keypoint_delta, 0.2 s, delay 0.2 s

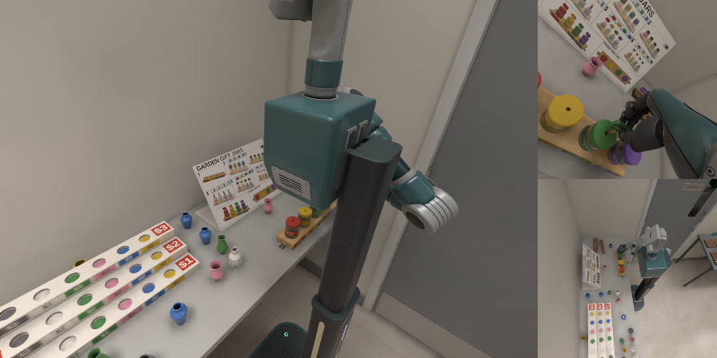R 233 620 917, 4 98 17, -73 -9 67, 2, tips 15 38 124, 24 54 125, 6 55 125, -10 43 56, -22 42 51. Base. Camera 780, 2 53 85, 100 -3 0

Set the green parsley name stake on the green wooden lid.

R500512500497500503503501497t504520492i497490497m499490495r500500500l500500500 B500500500
